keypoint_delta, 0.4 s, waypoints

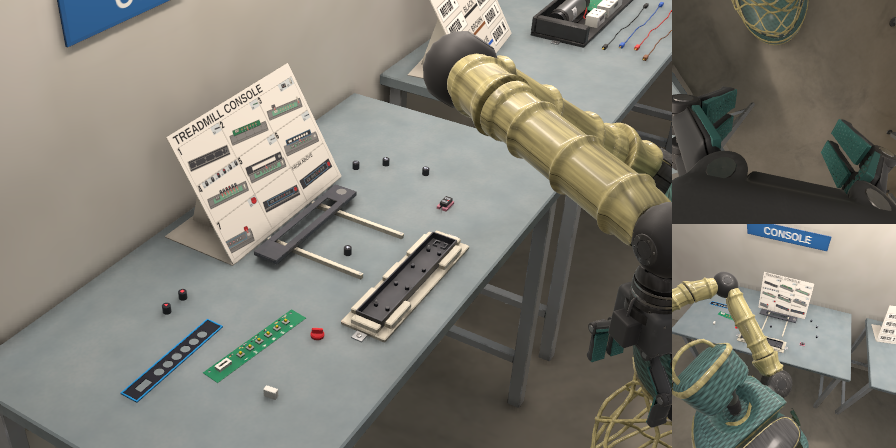R 381 837 840, 0 100 0, 37 0 -93, 112. Base. Camera 1171, 0 57 82, 100 0 0

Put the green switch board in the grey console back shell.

R500500501500500500500500500 B544500500
